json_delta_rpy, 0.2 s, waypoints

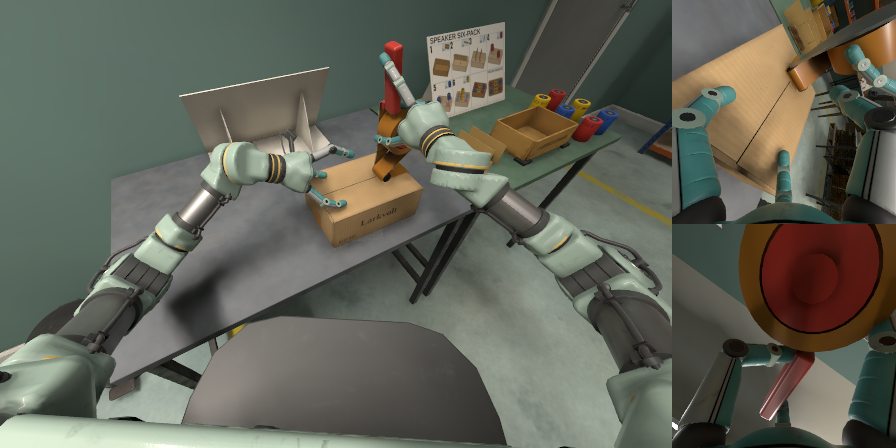R 676 -107 299, 96 29 1, -29 95 -5, 120, tips 0 5 129, 80 47 141, -93 51 132. L 600 28 146, 42 -78 -45, 21 -40 89, 114, tips 0 64 147, 56 -35 146, -57 -33 146. Base. Head 3 50. Camera 99 3 567, 64 4 -77, 5 -100 0

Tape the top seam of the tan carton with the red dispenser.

{"right": {"position": {"x": -14.4, "y": 28.2, "z": -7.3}, "rotation": {"roll": -1.2, "pitch": 0.1, "yaw": 0.1}, "grip": 0.83, "thumb": {"thumb_x": 0.0, "thumb_y": 12.7, "thumb_z": -14.5}, "index": {"index_x": -1.1, "index_y": -12.1, "index_z": 3.2}, "middle": {"middle_x": 4.0, "middle_y": -11.0, "middle_z": 5.9}}, "left": {"position": {"x": 48.0, "y": 33.3, "z": 21.8}, "rotation": {"roll": -4.7, "pitch": -2.0, "yaw": 0.1}, "grip": 0.90, "thumb": {"thumb_x": 0.0, "thumb_y": -0.9, "thumb_z": 0.0}, "index": {"index_x": 2.6, "index_y": -2.7, "index_z": -0.6}, "middle": {"middle_x": -5.0, "middle_y": -7.2, "middle_z": -2.3}}, "base": {"forward": -0.1, "left": 0.1, "turn_left": 0.0}, "head": {"pan": -0.2, "tilt": -0.1}}
